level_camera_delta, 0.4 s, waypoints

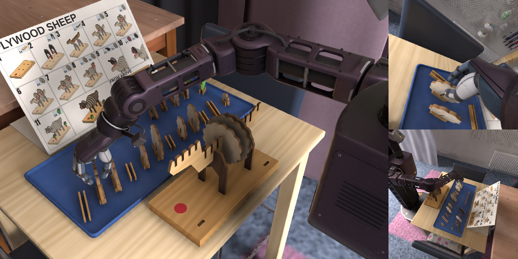R -208 626 581, 0 100 0, -94 0 -35, 17, tips 13 25 104, 20 55 106, 5 55 105, -8 34 55, -18 33 50. Base. Camera 712, 0 65 76, 100 0 0

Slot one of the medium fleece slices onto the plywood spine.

R500500500500500500490t500505500i498496499m499496498r500500500l500500500 B500500500
